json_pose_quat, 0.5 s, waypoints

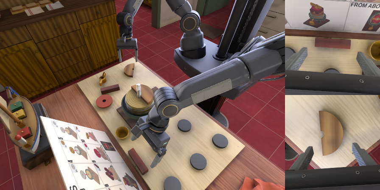R 437 -304 74, 12 17 -98, 81 -59 0, 86. L 686 213 87, 39 0 -92, 0 -100 0, 110. Camera 807 416 640, -36 -57 -74, -82 57 -4
{"right": {"position": [0.437, -0.304, 0.074], "rotation": [0.048, -0.887, -0.450, -0.090], "gripper": 0.086}, "left": {"position": [0.686, 0.213, 0.087], "rotation": [0.001, -0.980, -0.002, -0.200], "gripper": 0.110}}

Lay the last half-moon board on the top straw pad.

{"right": {"position": [0.441, -0.298, 0.033], "rotation": [0.047, -0.894, -0.435, -0.093]}, "left": {"rotation": [0.001, -0.980, -0.002, -0.201]}}
